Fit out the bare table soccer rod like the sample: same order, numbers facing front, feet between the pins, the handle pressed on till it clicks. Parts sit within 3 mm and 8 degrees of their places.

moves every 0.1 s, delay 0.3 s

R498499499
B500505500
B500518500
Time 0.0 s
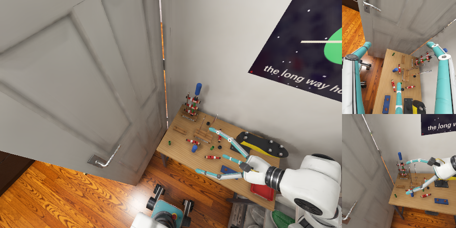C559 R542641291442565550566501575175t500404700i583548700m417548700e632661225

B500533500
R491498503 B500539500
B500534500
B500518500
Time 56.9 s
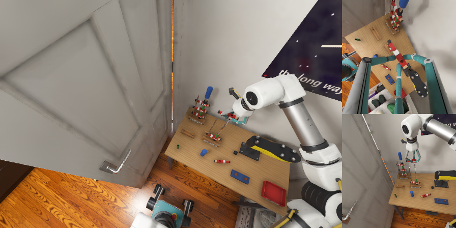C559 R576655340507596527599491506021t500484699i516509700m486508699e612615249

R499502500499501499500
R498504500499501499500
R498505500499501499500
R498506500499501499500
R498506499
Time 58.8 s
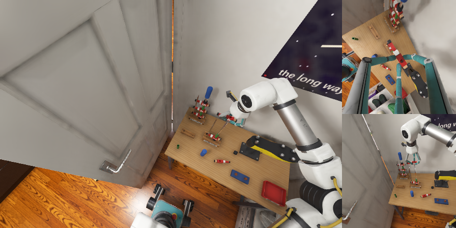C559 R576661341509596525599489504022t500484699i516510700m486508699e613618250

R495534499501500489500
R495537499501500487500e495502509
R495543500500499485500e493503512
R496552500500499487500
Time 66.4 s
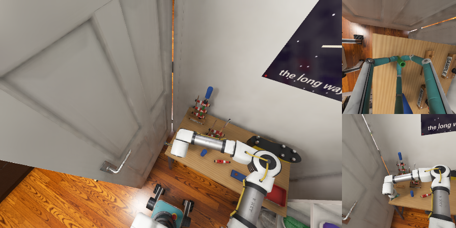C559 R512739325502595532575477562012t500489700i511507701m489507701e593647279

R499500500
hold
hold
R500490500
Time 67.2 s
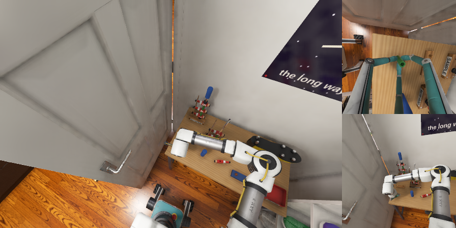C559 R512738326502595532575477562012t500489700i512507701m489506700e593647279

R524441505499504500500e518469479
R526439506499504500500
R528438506499504500500
R528438506498505500500
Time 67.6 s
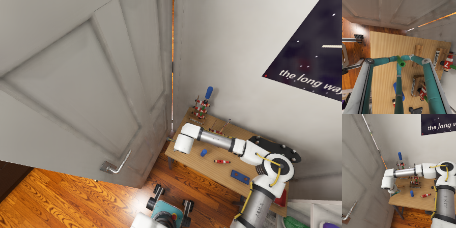C559 R518723327503595532577478560012t500489700i512507701m489506700e597639275

R529439506498506500500
R529439506498506499500
R530439507499506499500
R530440507499506499500e506477482
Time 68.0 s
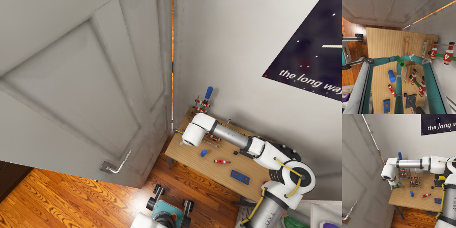C559 R527702329504595530580479556012t500489700i512507701m489506700e603630268

R531440507499506499500e506477481
R533441507499506499500
R533442507499506499500
R535442508499506499500
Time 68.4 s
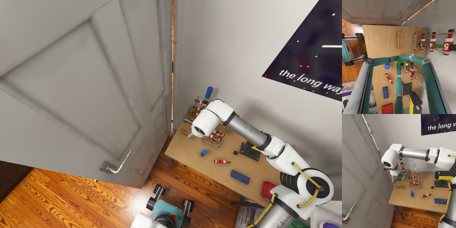C559 R538683332506596529583479551012t500489700i512507701m489506700e606622262

R536443508500506499500
R539446508500506499500
R542452508500505499500
R545463509499505499500
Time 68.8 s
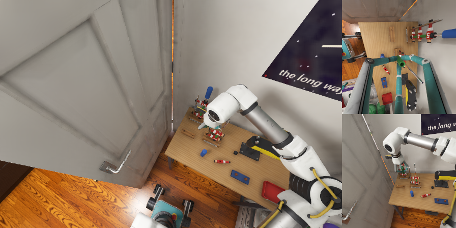C559 R549664335508596527587480546012t500489700i512507701m489506700e606615257

R546475509499505499500
R542491508
R536504507500503499500e510506491
R525512505
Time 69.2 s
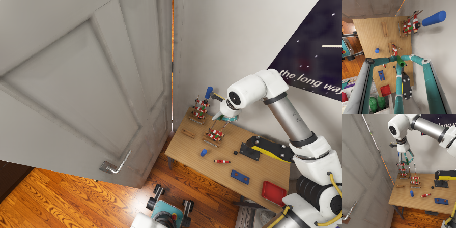C559 R564649338510596525589480541012t500489700i512507701m489506700e606610253

R515514503
R507510501
hold
hold
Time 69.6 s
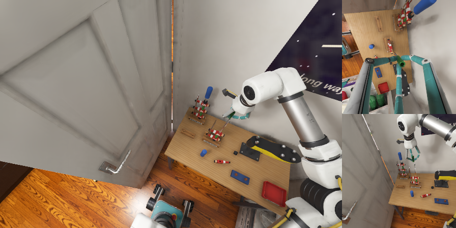C559 R575650340512596525590479538012t500489700i512507701m489506700e608611250

hold
hold
R498501500
R498503500499500500500
R498505500498500500500
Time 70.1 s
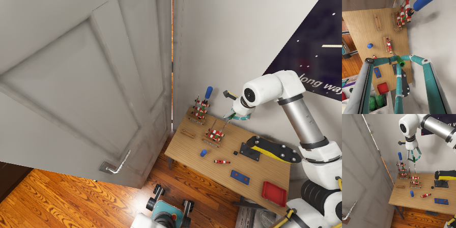C559 R577652340512596525590479538012t500489700i512507701m489506700e610612250

R499506500
R498506499
R498506499499500500500
R498506499
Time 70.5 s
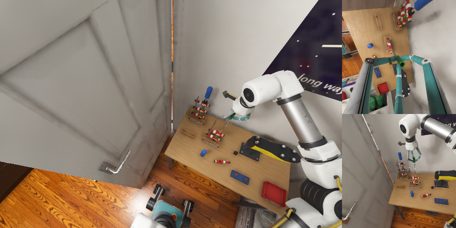C559 R577654340512596524590480538012t500489700i512507701m489506700e610613250

R499506500
R499506500
hold
hold
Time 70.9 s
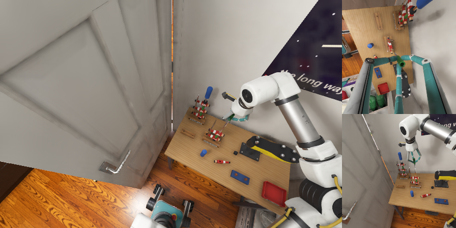C559 R577656340512597523590480538012t500489700i512506701m489506700e610614251

hold
R498499499
hold
hold
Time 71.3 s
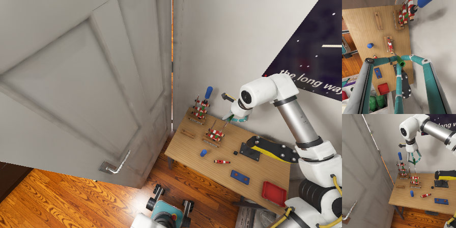C559 R577657340512597522590480538012t500489700i512507701m489506700e610615251

hold
hold
R498498499
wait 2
R498507499
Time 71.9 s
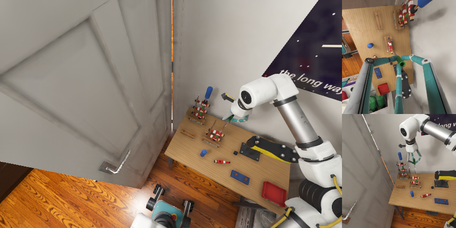C559 R577657340512597522590480538012t500489700i512506701m489506700e610615251

R498517499
R498530499501500498500
R498540499504500497500
R497550497508500494500
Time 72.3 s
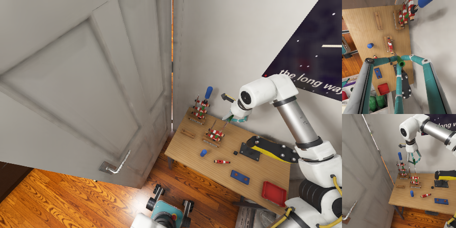C559 R577659340512597522590480538012t500489700i512506701m489507700e611615251

R496556496511501491500e517520487
R496557496511501491500e514519490
R496554497509500493500e510519495
R497549498e510520496
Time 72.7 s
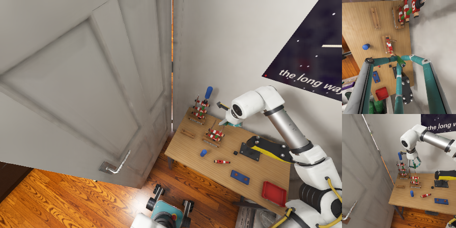C559 R577672340516595528589474537012t500489699i511507701m489506700e614620249

R498543499
R498534499501500499500
R498528499
R498521500
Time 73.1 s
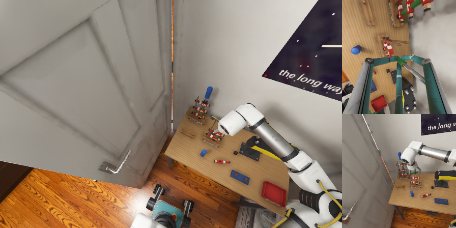C559 R577690340523590536587464533012t500489699i512507701m489507700e618626247

R498515500
R499508500
hold
hold
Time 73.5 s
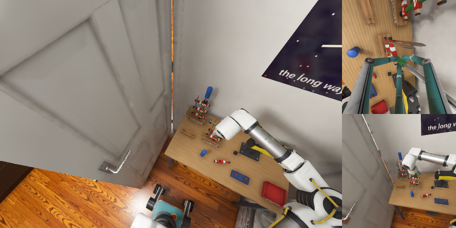C559 R577700340524590536587463533012t500489699i512507701m489507700e619630248

hold
hold
hold
Rt500500501i498498499m501499499
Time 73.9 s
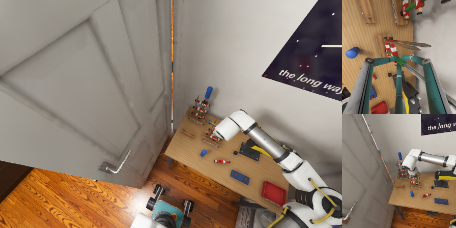C559 R577701340524590537587463533012t500489699i512507701m489507700e619631248

R498498500t500500501i499499500m501500500
R498497499t500500499i501500500m500501500
Rt500500499i501500500m499500500
R499497499t500498499i501501499m499501499
R498495499t500497500i502501499m498501499
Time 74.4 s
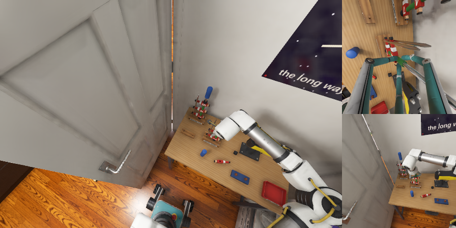C559 R577701340524590537587464533014t500488700i513508701m488507700e619631248

R494488498t500494500i505503499m496503500
R489481496500500501500t500490500i508504499m492504500
R485477488500500502500t500489500i508504499m491505499
R482478478500501504500m494503499
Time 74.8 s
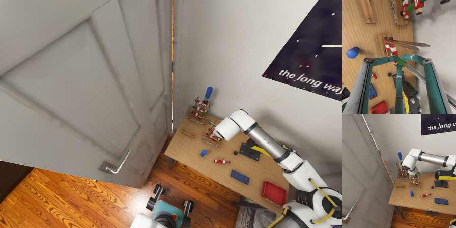C559 R577701340524590537587463533018t500486699i514509701m487508700e619631248

R482485465499501506500i502501500
R484495454498501507500
R490509449495501507500e518507469
R497521449492500506500
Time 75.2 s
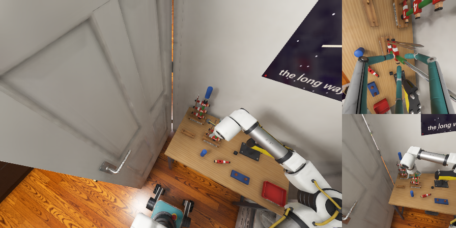C559 R573695337522590537588465533039t500474699i523513700m478513699e619628247

R506534456488499503500
R513543463486498501500
R517549470484497500500
R518550474484497500500
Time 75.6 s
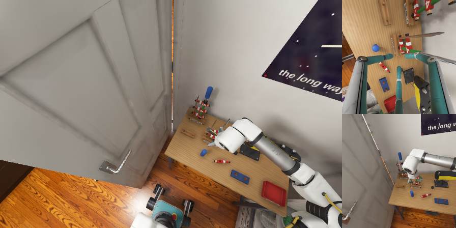C559 R569697322515593533590473533040t500474699i523513700m477513699e624630239

R516549479485497500500
R514546483487498500500e504519499
R511541488490498500500
R508535491492499500500
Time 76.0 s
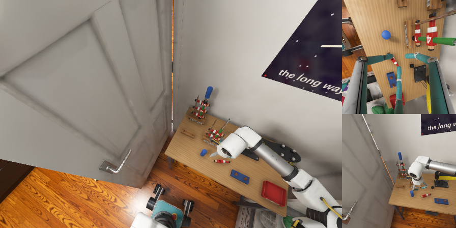C559 R574712310514597517590480540040t500474699i523513700m477513699e627637235

R505529494495499500500
R503522497497499500500
R501513498
hold
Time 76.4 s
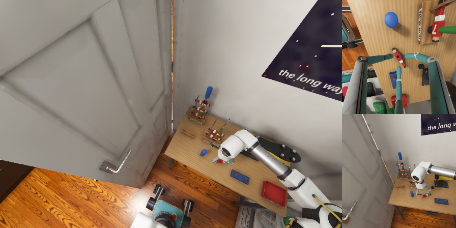C559 R579727304514599505589486544040t500474699i523513700m477513699e628643236

R499501499
hold
hold
hold
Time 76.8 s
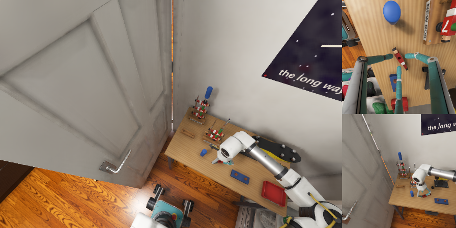C559 R580733303513599502588487545040t500474699i523513700m477513699e628646236

R502506498
R505512496
R506518496
R504518497
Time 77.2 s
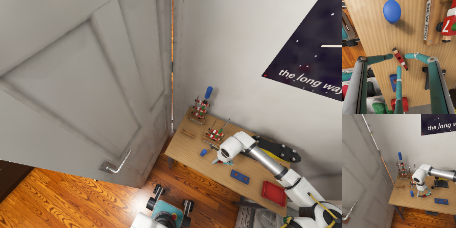C559 R580733303513599502588487545040t500474699i523513700m477513699e628646236

R501516499
R500512499
R499507500
R499503499
